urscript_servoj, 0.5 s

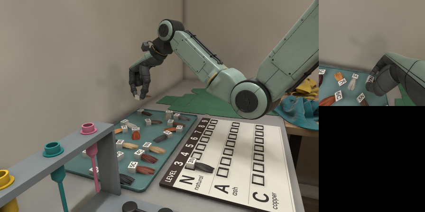R joints -20 28 98 7 -88 5, 668 272 927, -4 14 -99, 94 35 1, 10, tips 19 36 148, 21 77 150, 9 52 79, -14 50 71. Torso joints 608. Base. Camera -118 514 1149, 88 -36 -32, -39 -92 -3
servoj([-0.3509, 0.4820, 1.7185, 0.1191, -1.5409, 0.0843])
rq_move(233)
set_thumb([0.019, 0.036, 0.148])
set_index([0.021, 0.077, 0.150])
set_middle([0.009, 0.052, 0.079])
set_ring([-0.014, 0.050, 0.071])
set_torso([0.608])
set_base([0.000, 0.000, 0.0000])

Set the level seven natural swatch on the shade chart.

servoj([-0.3954, 0.2877, 2.0848, -0.1430, -1.7179, 0.4009])
rq_move(255)
set_thumb([0.021, 0.049, 0.145])
set_index([0.023, 0.063, 0.145])
set_middle([0.009, 0.054, 0.075])
set_ring([-0.014, 0.051, 0.067])
set_base([0.000, 0.000, 0.0001])
